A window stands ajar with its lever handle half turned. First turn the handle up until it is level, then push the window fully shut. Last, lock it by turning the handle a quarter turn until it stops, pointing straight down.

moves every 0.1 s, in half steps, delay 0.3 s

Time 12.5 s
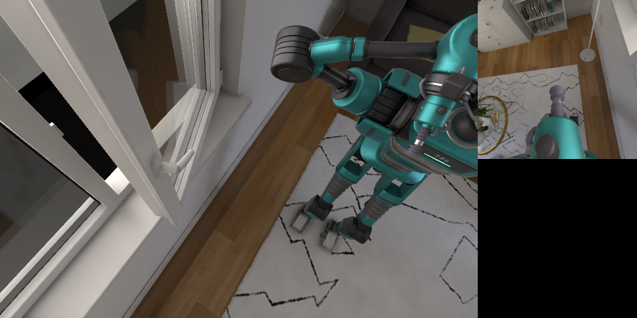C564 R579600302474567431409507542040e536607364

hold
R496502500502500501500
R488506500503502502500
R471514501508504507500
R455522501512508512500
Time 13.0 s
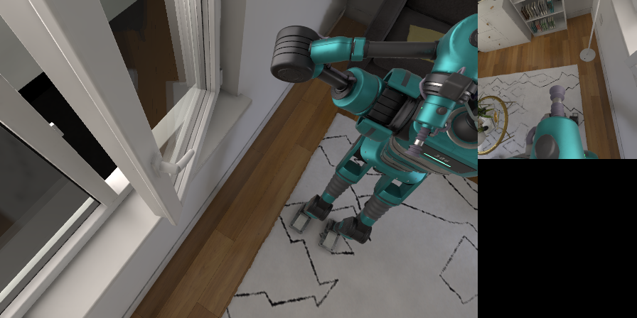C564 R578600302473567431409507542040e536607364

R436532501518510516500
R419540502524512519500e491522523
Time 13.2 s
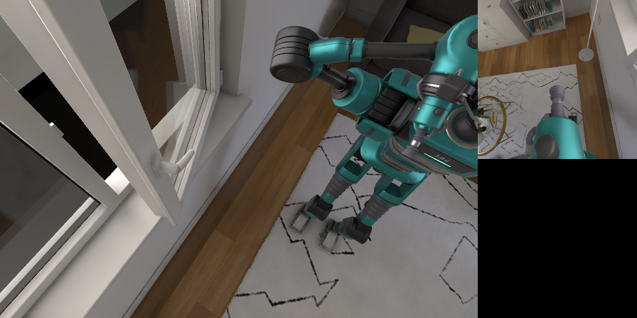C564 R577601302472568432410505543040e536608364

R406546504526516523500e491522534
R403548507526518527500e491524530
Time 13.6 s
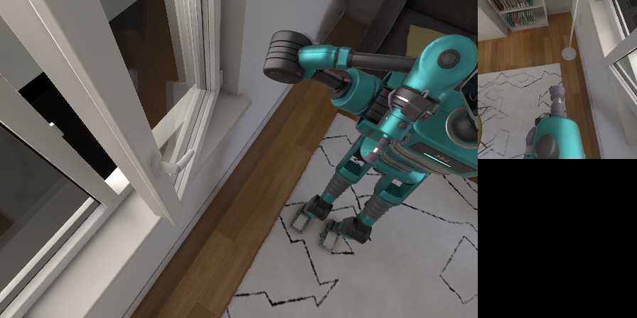C564 R561608303458573446414487549040e534612367

R402554511524516533500e489538519
R404556512523516535500e493532524
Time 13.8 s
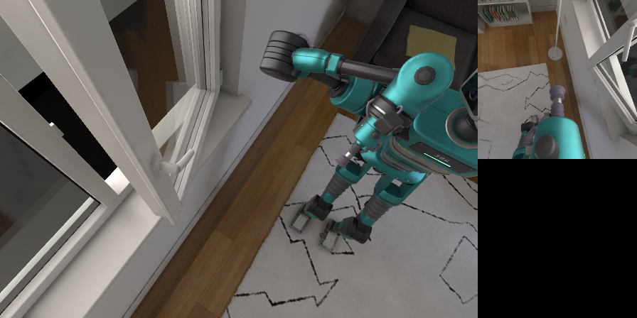C564 R550614303447573456419473553040e533615371

R405558515523516535500e493536524
R405558518522516537500
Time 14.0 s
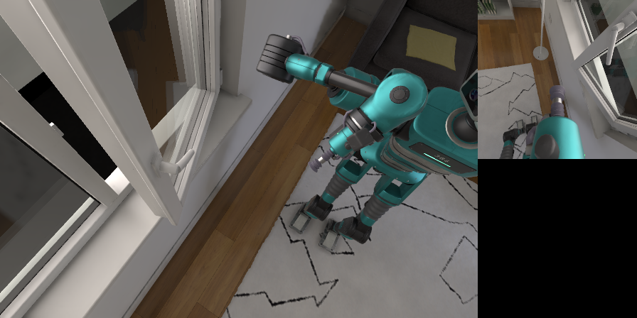C564 R540620304437570467426459554040e531619373

R406562520521514538500
R409562522520512540500
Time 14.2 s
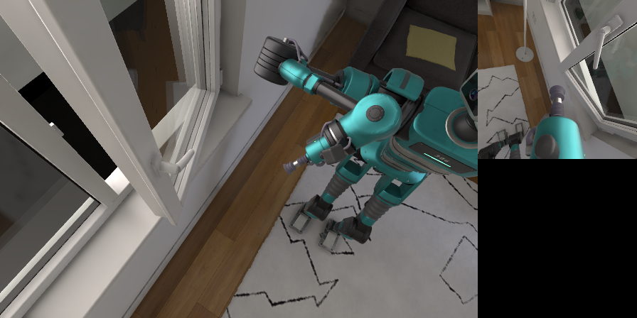C564 R529626306427564477436446554040e531623375

R413558524518512539500
R416552524517510538500
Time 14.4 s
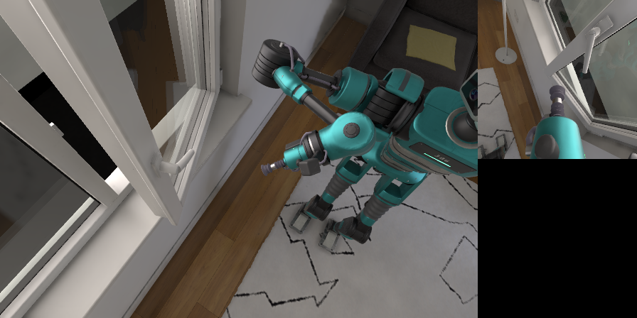C564 R519632308418555487447433552040e530627378

R424542522514506534500
R435532519511504528500
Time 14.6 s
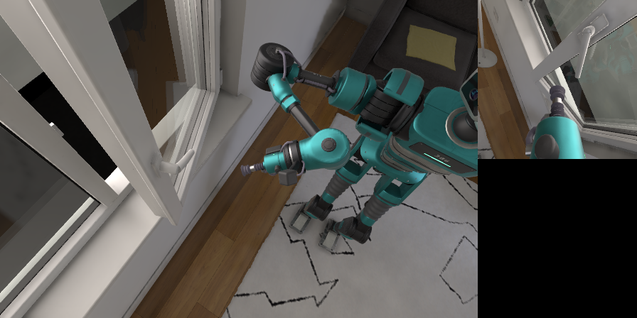C564 R509639310410543494460422549040e529633380

R454522514506502520500
R472514508504502512500
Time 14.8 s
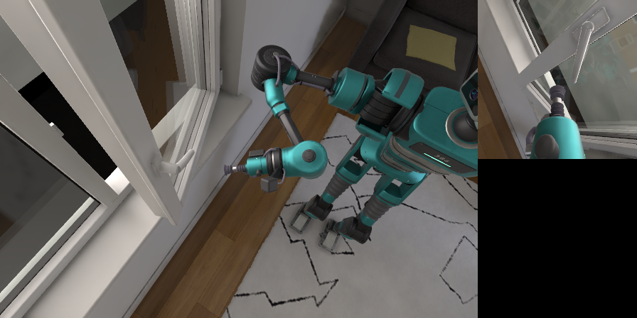C564 R499645313405531500472415545040e529637383

R485506505503500507500
R495502501
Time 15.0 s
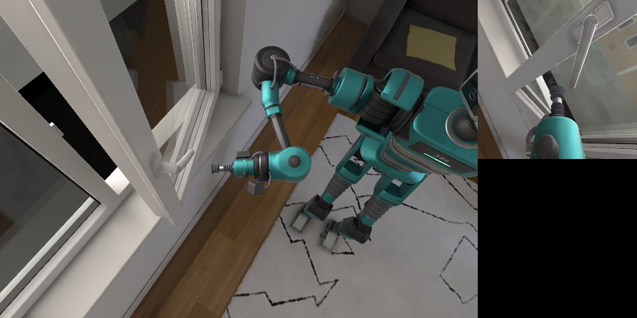C564 R493648315402522502481411541040e530640385

hold
hold
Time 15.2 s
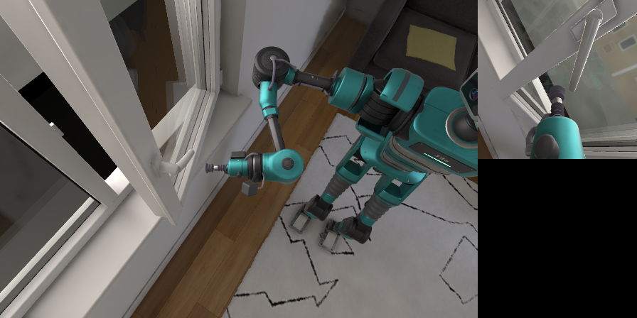C564 R490649316402518503485410540040e530641386

R493502500499504502500
R482506503501508503500
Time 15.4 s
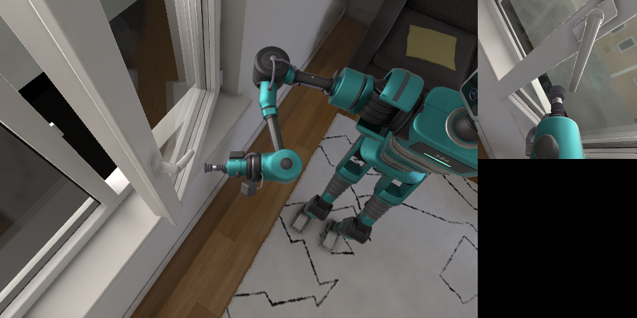C564 R490649316402517503485410540040e530641386

R468510506503512507500
R457512509504518509500
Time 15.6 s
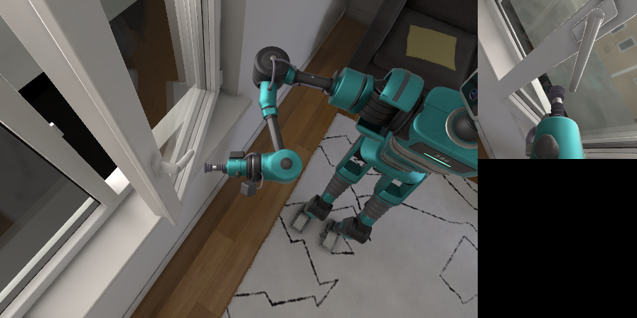C564 R490649316402517503485410540040e530641386

R451510512504520509500
R450506514504518509500
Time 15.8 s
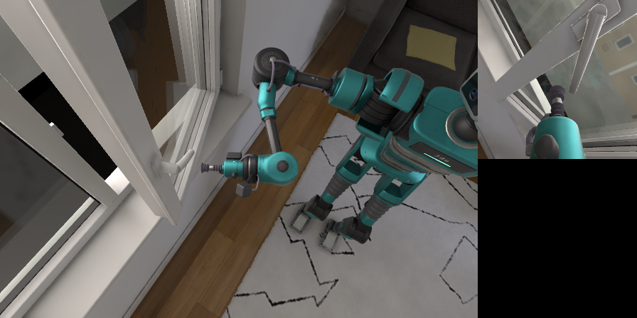C564 R487650316401516507488409540040e530641385

R453502516502516508500
R459496517503514507500
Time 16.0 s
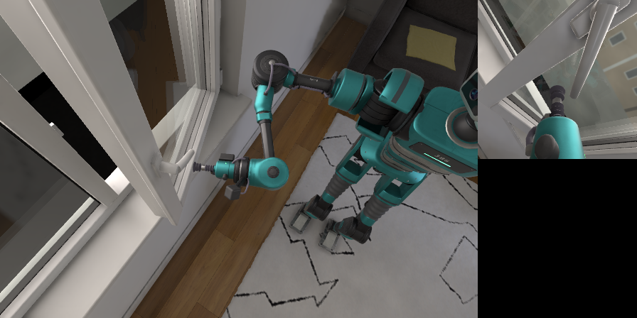C564 R482651318402512514495408539040e529641383

R474488519502510504500
R489482522501504503500
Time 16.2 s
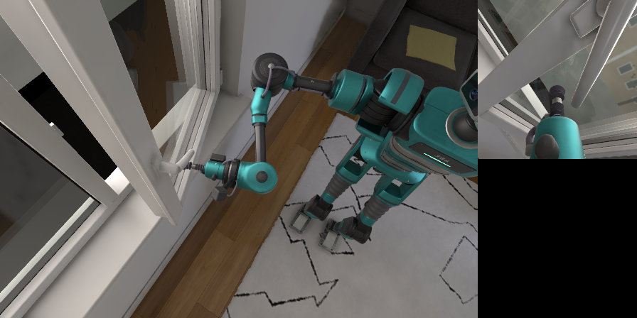C564 R476652319403508521500408538040e529642381

R499476525
R503472525499498502500
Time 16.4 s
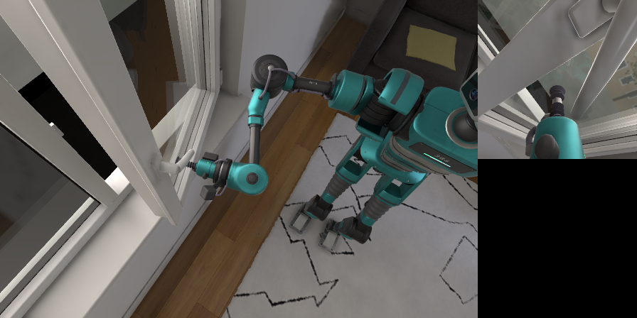C564 R472651321404506526504407537040e528642380

R507458535498498503500
R511444539498496503500
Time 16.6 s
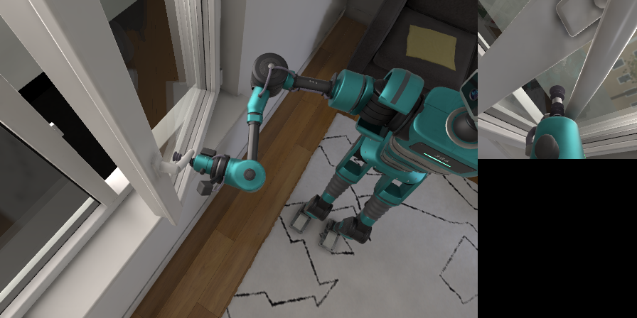C564 R472650323404506527505407537040e529642381

R508442533499494502500
R507442527499494502500
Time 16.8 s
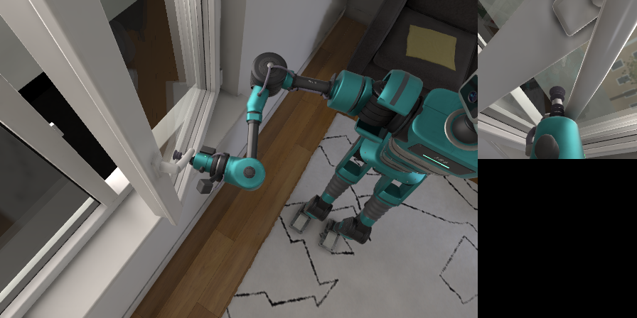C564 R471648325404504527506407536040e529642383

R508442521496494502500
R507444516496494500500
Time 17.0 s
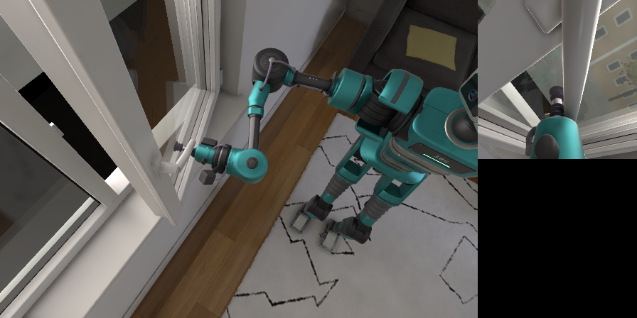C564 R472644328403503526507407535040e530642386

R505446510496494500500
R506450509
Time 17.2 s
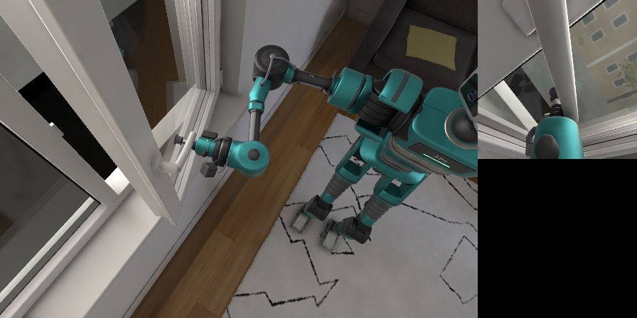C564 R473640330403501524508407535040e531642389

R506456506497496498500
R505460503
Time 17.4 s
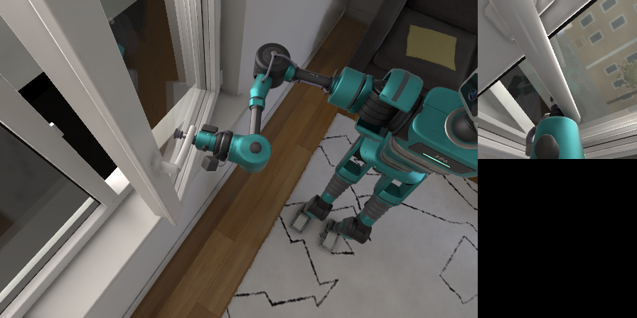C564 R473636331403500523509407535040e531642391

hold
R506476501498498496500
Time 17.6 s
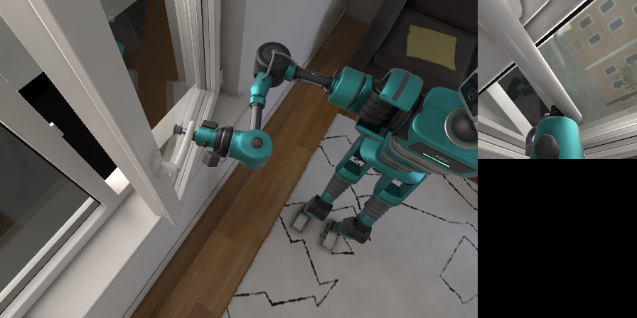C564 R473633332403499522509407535040e532642391

hold
hold
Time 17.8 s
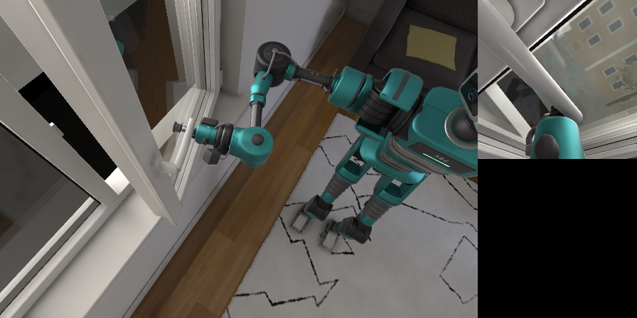C564 R473631332402498522510407536040e532642392

R509490501
R512500503497498493500
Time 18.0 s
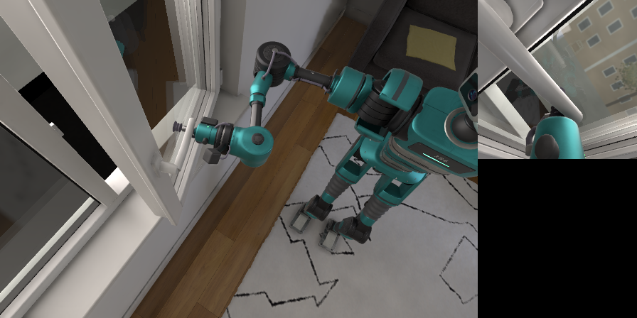C564 R473631332402497521510407535040e532642392

R515508509
R516516519498498492500
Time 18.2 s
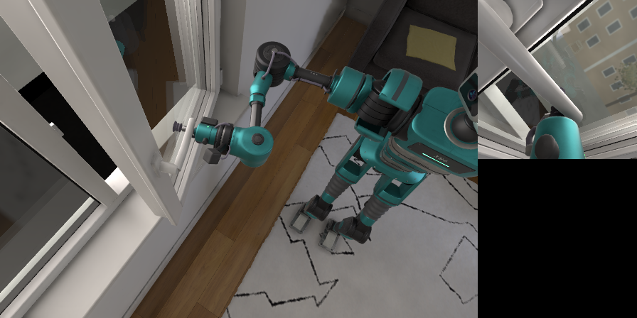C564 R473631332402497521511407535040e532642392

R517514534
R513506541
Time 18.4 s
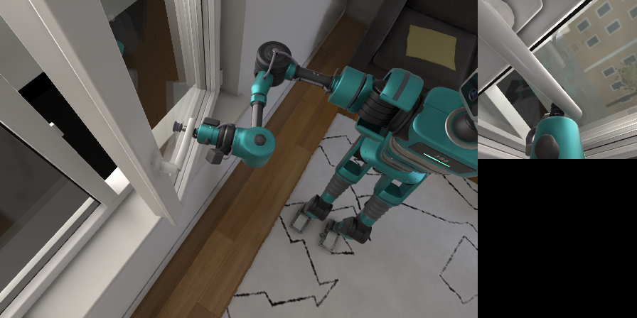C564 R474631332402497521511407536040e532642392

R509486536
R506470525
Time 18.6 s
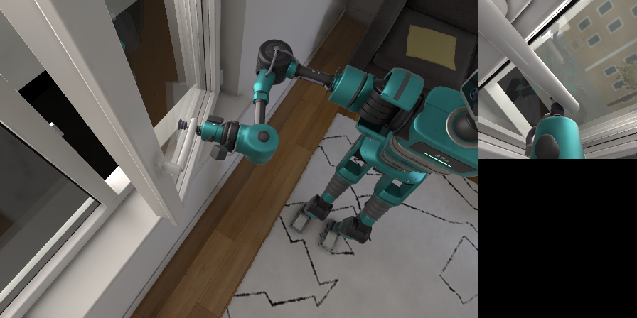C564 R476632335402498520509408537040e533642394

R502460508
R497460493
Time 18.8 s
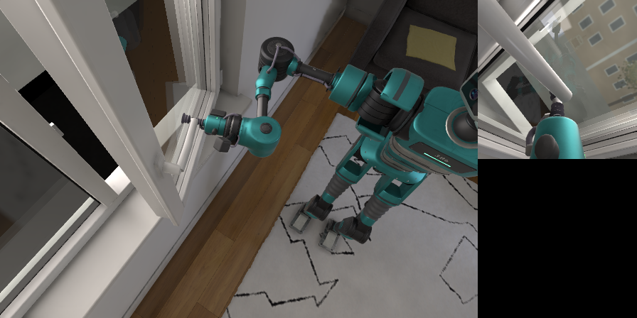C564 R477632339402499520508407537040e535644398

R493470477
R488484465
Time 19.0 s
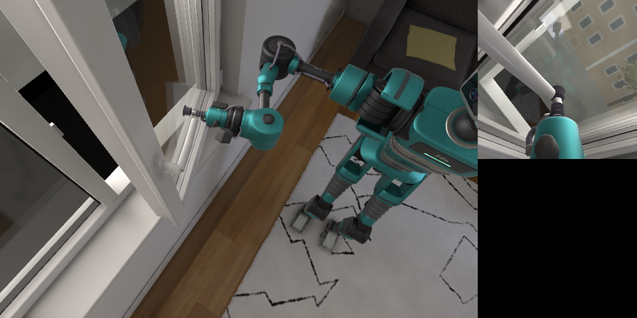C564 R478628341402500520508407537040e536644400

R482496464
R476502474
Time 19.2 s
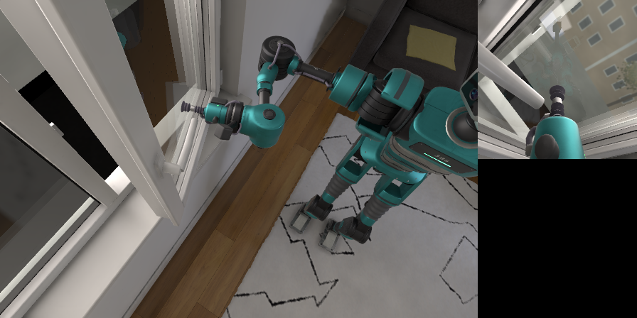C564 R477623340402500520507407537040e535643399

R467502492500502500500e494490487
R457502505503506499500e496490491
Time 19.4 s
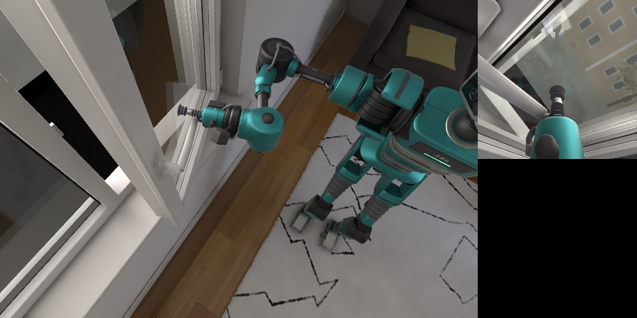C564 R476622336402500520507407537040e533642395

R443502513504512500500e495490485
R435504519507516497500e494490480
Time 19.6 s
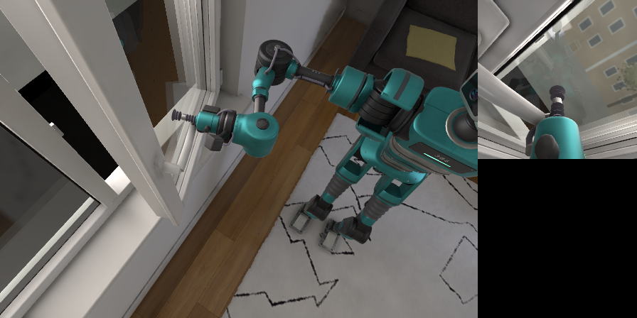C564 R473623333402500520507407537040e532641392

R435502522507516497500
R438498521508516498500
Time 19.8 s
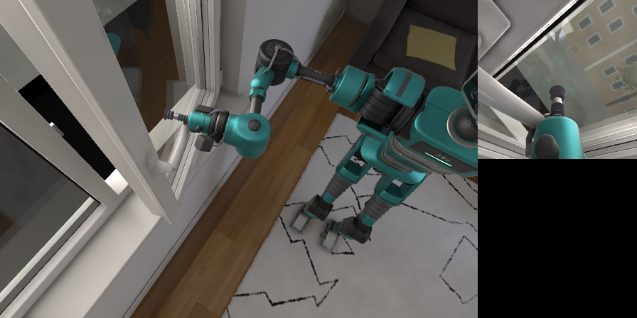C564 R468623334403500524509407535040e532640391

R439498524508518498500
R441500525505518499500
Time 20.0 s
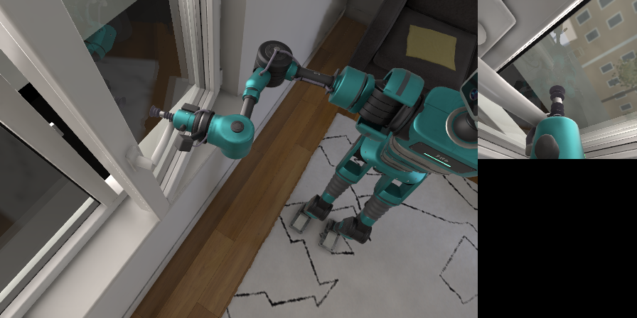C564 R461623336405501530509406532040e531638388

R442500526505516499500
R447500526507514497500
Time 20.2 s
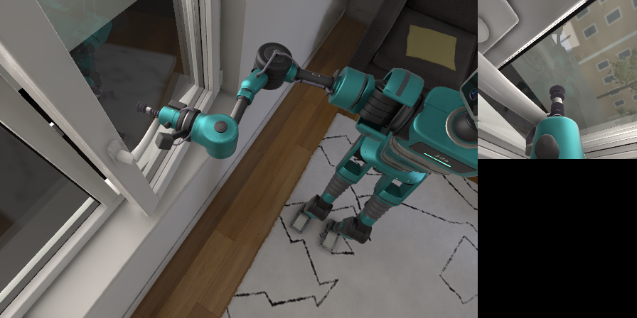C564 R454623339407500536511405529040e530637385

R458500524504512498500
R467500520501508498500
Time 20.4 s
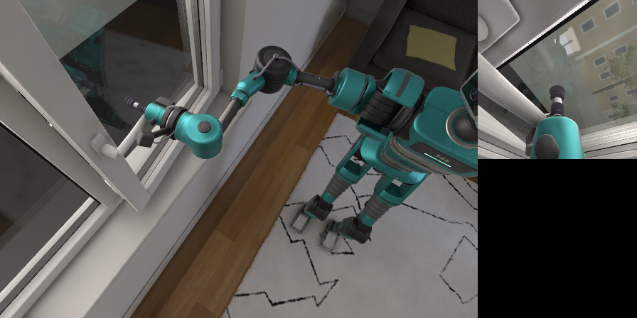C564 R447623342410500543512404526040e529636381

R472500516500506500500
R477500512500504500500
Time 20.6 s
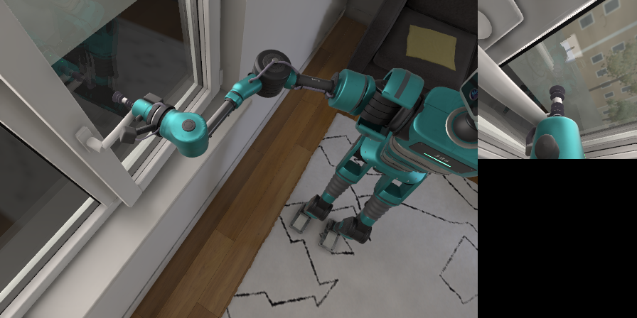C564 R442623345412500547512403523040e528636377

R481500512500504500500
R481500512
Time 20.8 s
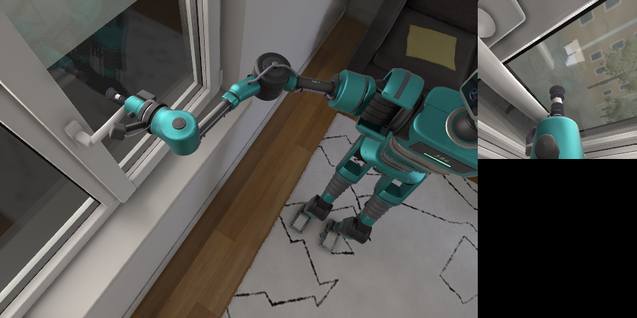C564 R438623347413500550513403522040e528636374

R481500512
hold
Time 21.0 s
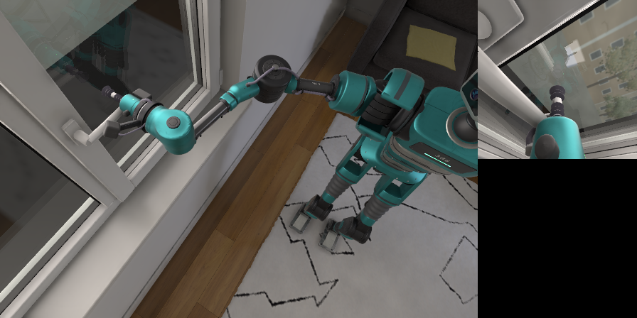C564 R437623347414500551513403522040e528635372

R481502512498504499500
hold
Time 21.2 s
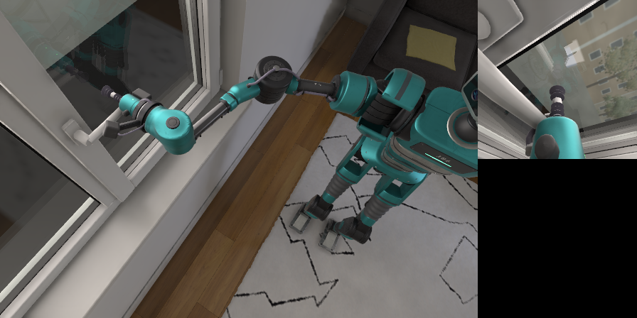C564 R436623347414500551513403522040e528636372

hold
R484508511
R488518509
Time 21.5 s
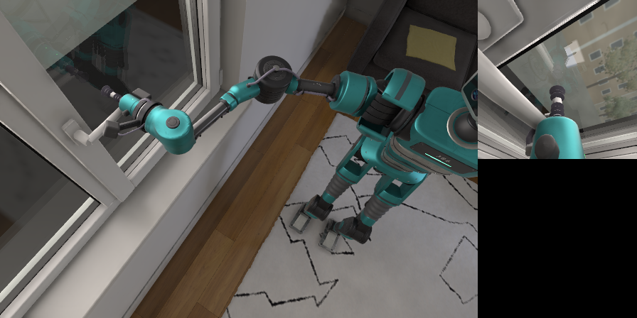C564 R436623348414500551513403522040e528636372

R490536508
R489552507
